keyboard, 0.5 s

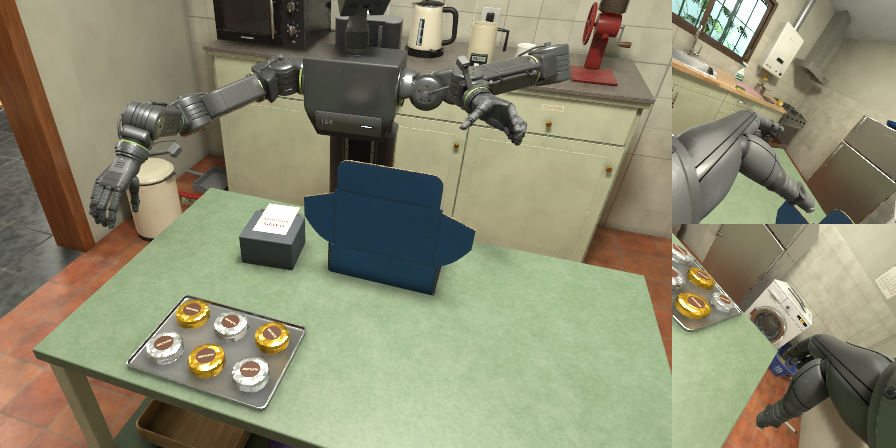R -428 559 830, -14 97 -18, -23 -21 -95, 74, tips 13 -4 105, 18 83 105, 3 83 105, -10 84 102, -24 84 88. L 300 370 859, -43 21 -88, -89 10 45, 81, tips 13 10 103, 18 -89 104, 3 -89 105, -11 -90 102, -24 -88 86. Base. Camera 697, 1 57 82, 100 -2 0

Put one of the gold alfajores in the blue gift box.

R> a46 f1 s33 i5 q8 j17 x1
